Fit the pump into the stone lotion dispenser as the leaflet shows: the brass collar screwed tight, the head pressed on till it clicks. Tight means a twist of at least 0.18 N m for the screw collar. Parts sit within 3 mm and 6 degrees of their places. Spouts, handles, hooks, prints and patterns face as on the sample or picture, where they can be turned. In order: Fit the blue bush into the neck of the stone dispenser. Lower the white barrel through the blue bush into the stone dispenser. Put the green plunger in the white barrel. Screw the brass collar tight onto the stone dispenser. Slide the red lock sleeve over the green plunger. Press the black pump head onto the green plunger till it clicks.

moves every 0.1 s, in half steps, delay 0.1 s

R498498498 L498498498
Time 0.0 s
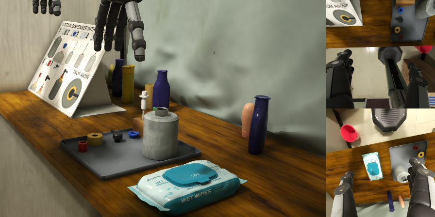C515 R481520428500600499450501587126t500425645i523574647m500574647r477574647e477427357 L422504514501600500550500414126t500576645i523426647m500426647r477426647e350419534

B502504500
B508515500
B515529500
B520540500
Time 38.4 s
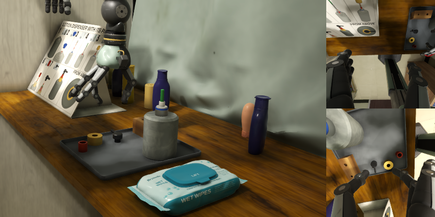C515 R466563494498600498413497450054t500463645i523599632m500535647r477602629e481449434 L420504550501600500550500414126t500576645i523426647m500426647r477426647e348419570

R449568514504472498500e486538551
R464558510504480498500
R484544503502490500500
R494526498
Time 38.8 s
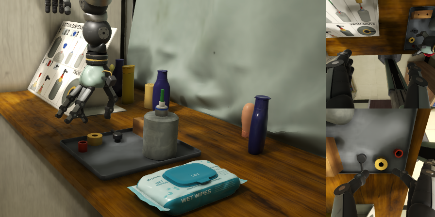C515 R456577498500600499425500434054t500463645i523599632m500535647r477602629e478457445 L419504551501600500550500414126t500576645i523426647m500426647r477426647e348419570

R498508496500500500500
hold
hold
hold
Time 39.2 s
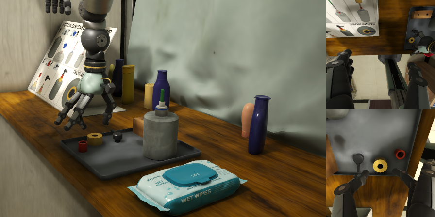C515 R456581498500600499426500433054t500463645i523599632m500535647r477602629e478460446 L420504550501600500550500414126t500576645i523426647m500426647r477426647e348419570

hold
hold
R500508498
R500520498
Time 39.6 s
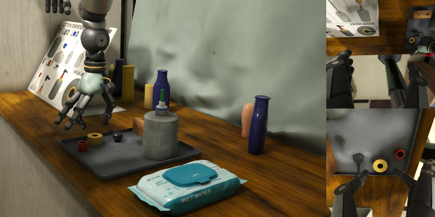C515 R456581498500600499426500433054t500463645i523599632m500535647r477602629e478460446 L420504551501600500550500414126t500576645i523426647m500426647r477426647e348419570

R500532498502500500500
R500538498
R500534498
R498524498
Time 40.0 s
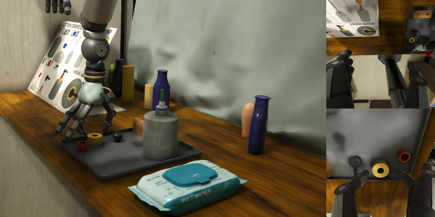C515 R456588498500600500426500433054t500463645i523599632m500535647r477602629e478465447 L420504551501600500550500414126t500576645i523426647m500426647r477426647e348419570

R498512496
hold
hold
Rt500502500i500503497m500498500
Rt500505500m500495500
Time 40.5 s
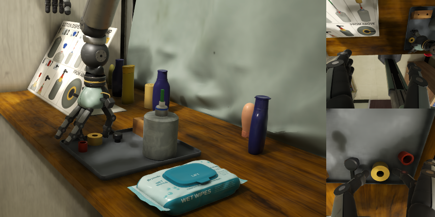C515 R456591498500600500426500433054t500463645i523599632m500535647r477602629e478468448 L419504551501600500550500414126t500576645i523426647m500426647r477426647e348419570

hold
Rt500505500m500495500
Rt500505500i500504496m500495500
Rt500505500m500495500
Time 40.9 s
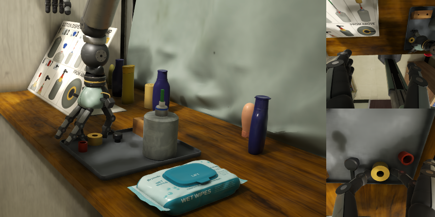C515 R456591498500600500426500433044t500468645i523598633m500530647r477602629e478467448 L420504551501600500550500414126t500576645i523426647m500426647r477426647e348419570

Rt500505500m500495500
Rt500503499m500495499
Rt500508498i500502498m500486496r500498502
Rt500514496i500499501m500477492r500496504
R500496498t500516495i500496503m500475491r500494505
R500480498t500517495i500495504r500494505
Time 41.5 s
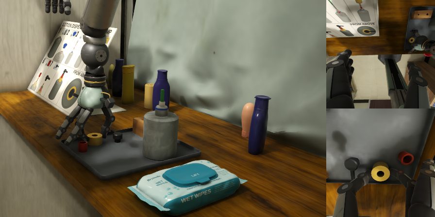C515 R456591498500600500426500433038t500471645i523597634m500526646r477601631e478467448 L420504551501600500550500414126t500576645i523426647m500426647r477426647e348419570

R502458498i500495504m500476492r500494505
R510432494500492500500i500495504r500493505e499446484
R518410491500480500500r500493505
R529406487500454500500r500493504
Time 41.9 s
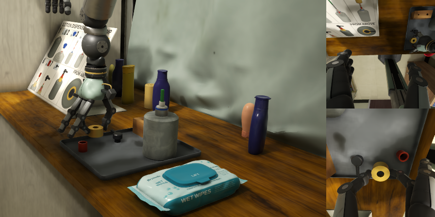C515 R457582498500600500428500431037t500472645i523591639m500526646r477593637e478461445 L420504551501600500550500414126t500576645i523426647m500426647r477426647e348419570

R539412484500430500500r500493504
R543424484500418500500r500493504
R543436482500418498500r500493504e498456464
R547442482500416498500e504470460
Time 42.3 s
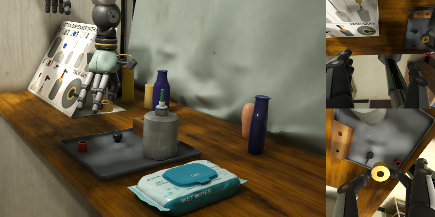C515 R465563495500600500466500406037t500472645i523587641m500526646r477585642e477444437 L419504550501600500550500414126t500576645i523426647m500426647r477426647e348419570

R547448482500416500500e504478462
R547454480500416500500e503482466
R549454480500414498500e503484468
R549458480500416498500e507494470
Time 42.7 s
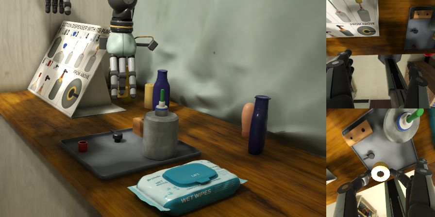C515 R475552491500600500529500404037t500472645i523587641m500526646r477580644e478438428 L420504551501600500550500414126t500576645i523426647m500426647r477426647e348419570

R553460480500416500500e505494470
R559462477500416500500e505496472
R565462475500418498500e499490478
R571470473498422498500
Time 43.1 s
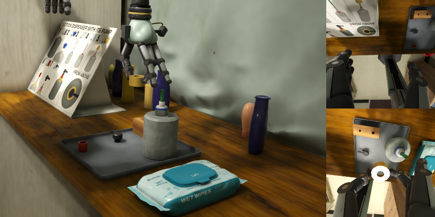C515 R487543488500600500580500440037t500472645i523587641m500526646r477580644e479436420 L420504550501600500550500414126t500576645i523426647m500426647r477426647e348419570

R569482473498432498500
R547504480500454498500
R524522489500476500500
R510518494500490500500
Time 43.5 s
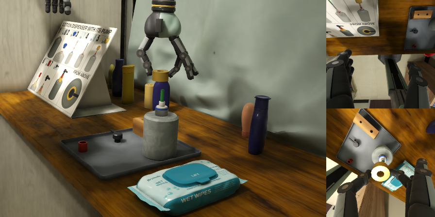C515 R501540483500600500599500484037t500472645i523587641m500526646r477580644e478433418 L420504550501600500550500414126t500576645i523426647m500426647r477426647e348419570

hold
hold
hold
hold
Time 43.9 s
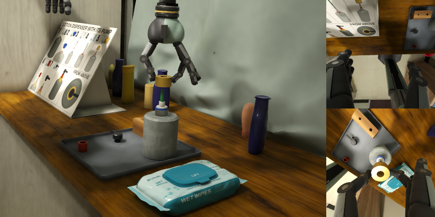C515 R502542482500600499599500489037t500472645i523587641m500526646r477580644e479434418 L420504550501600500550500414126t500576645i523426647m500426647r477426647e348419570

hold
hold
hold
R498512498
R500524498
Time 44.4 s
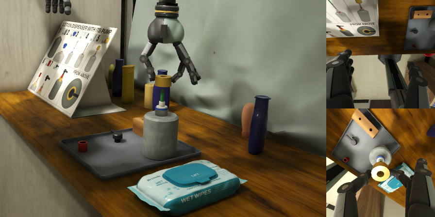C515 R502542482500600500599500489037t500472645i523587641m500526646r477580644e479434418 L420504550501600500550500414126t500576645i523426647m500426647r477426647e348419570

R500538498502500500500
R500548498
R498552496
R498550498
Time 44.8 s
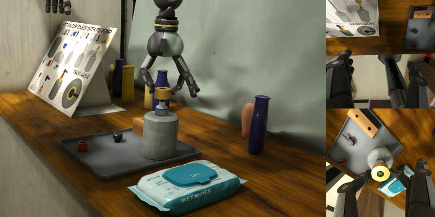C515 R503552482500600500599500489037t500472645i523587641m500526646r477580644e481439420 L420504550501600500550500414126t500576645i523426647m500426647r477426647e348419570

R498540498500500500500
R498528498
hold
R498502496
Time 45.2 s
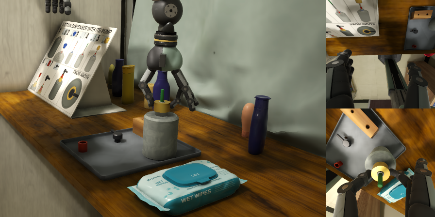C515 R502559482500600500599500489037t500472645i523587641m500526646r477580644e483445422 L420504550501600500550500414126t500576645i523426647m500426647r477426647e348419570

hold
hold
R500502496500522500500
R500502496500546500500e512524491
R500502496500572500500e517538485
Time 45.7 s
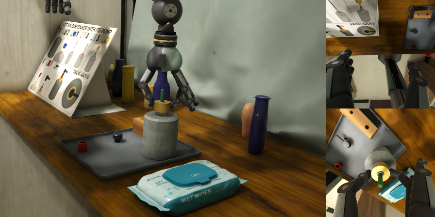C515 R502559482500600500598500483037t500472645i523587641m500526646r477580644e483445422 L420504550501600500550500414126t500576645i523426647m500426647r477426647e348419570

R500502496500592502500e521552481
R500502494500602502500
R500502494500602500500
R500502496500604500500
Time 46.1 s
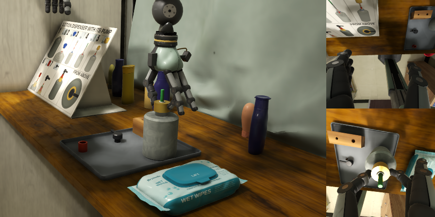C515 R502559482500600500569501428037t500472645i523587641m500526646r477580644e487453417 L420504550501600500550500414126t500576645i523426647m500426647r477426647e348419571

R500502496500604502500
R500502496500604502500e506524498
R500502496500604500500
R500502496498604500500
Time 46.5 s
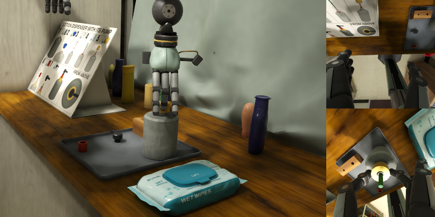C515 R502560483500600501499501400037t500472645i523587641m500526646r477580644e488459415 L419504550501600500550500414126t500576645i523426647m500426647r477426647e348419571

R500502496500604502500e504524500
R500502496500604500500e500504502
R500502496500602500500
R500502496500604500500e500506504
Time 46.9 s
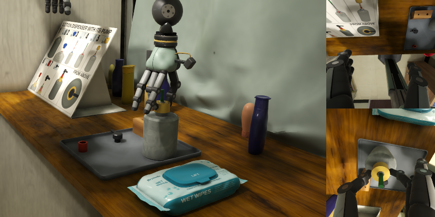C515 R502560482500600500429500429037t500472645i523587641m500526646r477580644e489462414 L420504550501600500550500414126t500576645i523426647m500426647r477426647e348419571

R500502496500604502500e500502502
R500502496500602502500e498496508
R500502496500604500500
R500502496500604500500e500502502
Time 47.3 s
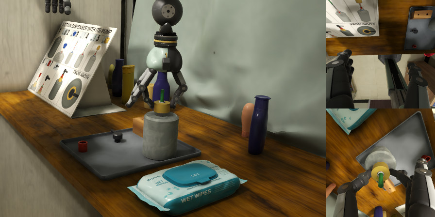C515 R502560482500600500400500498037t500472644i523587641m500526646r477580644e489462414 L420504550501600500550500414126t500576645i523426647m500426647r477426647e348419570

R500502496500606500500
R500502496500604500500e500504504
R500502496500602502500e498498508
R500502496500602502500e500504504
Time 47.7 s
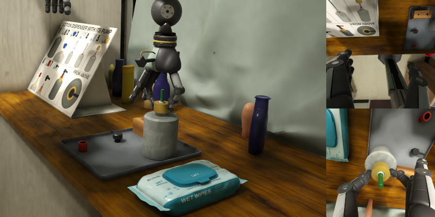C515 R502560483500600501428500569037t500472644i523587641m500527646r477580644e489462414 L419504550501600500550500414126t500576645i523426647m500426647r477426647e348419571

R500502496500602500500e500502502
R502502494500604500500
R500502496500602502500e498498508
R500502496500604502500
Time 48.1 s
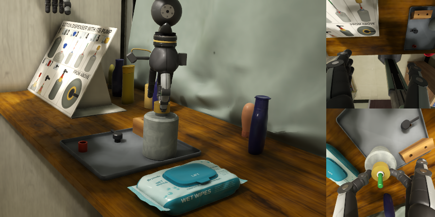C515 R502560483500600500497500600037t500472644i523587641m500527646r477580644e489463414 L419504550501600500550500414126t500576645i523426647m500426647r477426647e348419571

R500502496500604500500e500502502
R502502494500604500500e500502502
R500502494500600500500
R500502494500584500500e502516502
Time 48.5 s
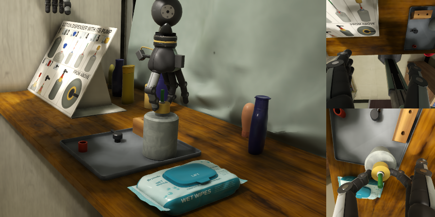C515 R502560483500600500567500574037t500472644i523587641m500526646r477580644e489462414 L420504550501600500550500414126t500576645i523426647m500426647r477426647e348419570

R502502494500560502500
R500502494500532500500
R500502494500512500500
hold
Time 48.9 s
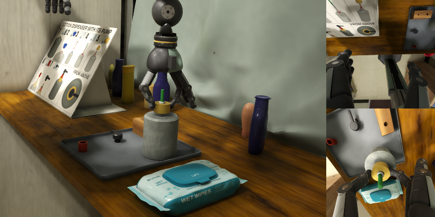C515 R502560483500600501593500537037t500472644i523587641m500526646r477580644e490465413 L419504551501600500550500414126t500576645i523426647m500426647r477426647e348419571

hold
R500500494t500508498i500501500m500487497
R500496494t500501500m500499500
Rt500499500m500501500
Ri500500501
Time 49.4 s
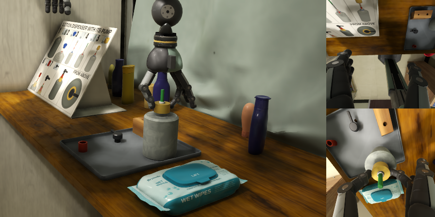C515 R502560483500600501593500536038t500471645i523587641m500527647r477580644e490465413 L420504551501600500550500414126t500576645i523426647m500426647r477426647e348419570

R500498496498500500500t500499500i500498501
R500498496498496500500i500499500m500501500
R500498498498478500500t500496500m500503500
R500498498500456500500m500504500
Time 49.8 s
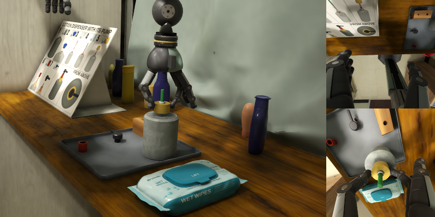C515 R502560482500600500593500537041t500470645i523584643m500529647r477580644e490464414 L420504550501600500550500414126t500576645i523426647m500426647r477426647e348419571

R498498500502430500500m500502500e496482508
R496498498500408500500i500509494m500501500r500510494
R498496498500400500500i500515490r500514492
R498498498500400500500i500513491r500516489e494480510
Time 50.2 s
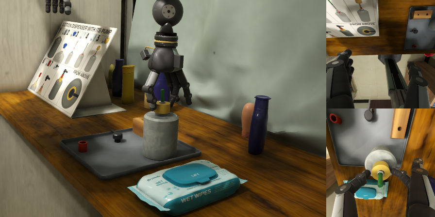C515 R502560482500600499564501577047t500467645i523583644m500532647r477582643e489461415 L420504550501600500550500414126t500576645i523426647m500426647r477426647e348419571

R498498500500400500500i500515489r500511492
R498498498500398500500i500508493r500509493
R498498498500396500500i500507494r500506495e493478512
R498500498502398500500
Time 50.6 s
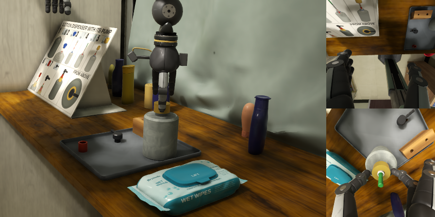C515 R502560482500600499493501600048t500467645i523599633m500532647r477599632e488456417 L420504550501600500550500414126t500576645i523426647m500426647r477426647e348419571

R500498498502400500500r500501499
R500498498500398500500r500503497e496494510
R498498500500398500500e500504506
R498500498500400500500
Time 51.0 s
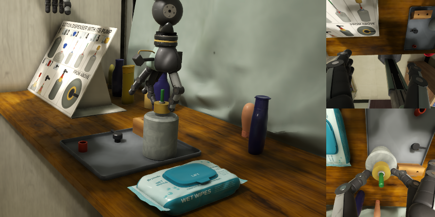C515 R503560482500600500425500566048t500466645i523602630m500532647r477600632e486453418 L420504550501600500550500414126t500576645i523426647m500426647r477426647e348419571

R500500496500398500500e500504504
R498498498500398500500
R498498498500398500500e500506504
R498498498500400500500
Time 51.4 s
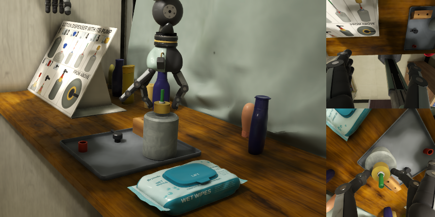C515 R502560482500600499400500495048t500466645i523602630m500532647r477600631e486452418 L420504550501600500550500414126t500576645i523426647m500426647r477426647e348419571

R498500496500400500500e502506502
R500498498502398500500
R500500498500398500500e500502502
R498498498500398500500e500504504
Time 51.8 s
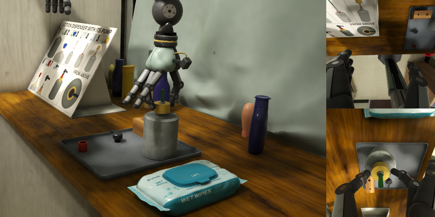C515 R502560482500600499431499427048t500466645i523602630m500532647r477600631e486452418 L420504550501600500550500414126t500576645i523426647m500426647r477426647e348419571

R498498498500398500500e500504504
R498498498500398500500e500502504
R498498498500398500500e500504502
R498498498502398500500
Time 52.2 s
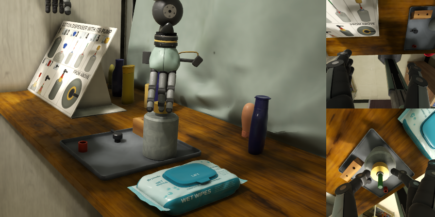C515 R502560482500600499501499400048t500466645i523602630m500532647r477600631e486453418 L420504550501600500550500414126t500576645i523426647m500426647r477426647e348419571

R498498498502398500500e500502502
R498498498500400500500e500502504
R500500498500398500500
R500498498500402500500
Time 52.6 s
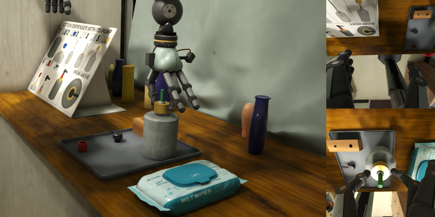C515 R502560482500600499571500429048t500466645i523602630m500532647r477600631e486452418 L420504550501600500550500414126t500576645i523426647m500426647r477426647e348419570

R498498498500418500500
R496498500500442500500
R498498498500470500500
hold
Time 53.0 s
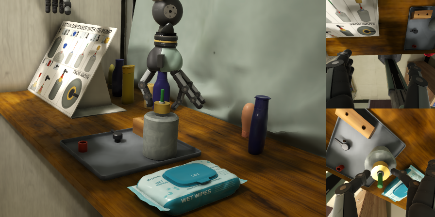C515 R502560482500600499599500483048t500466645i523602630m500532647r477600631e485449420 L420504550501600500550500414126t500576645i523426647m500426647r477426647e348419570

hold
hold
R498498500t500503500m500496500r500502498
Rt500505500m500495500
Rm500495500
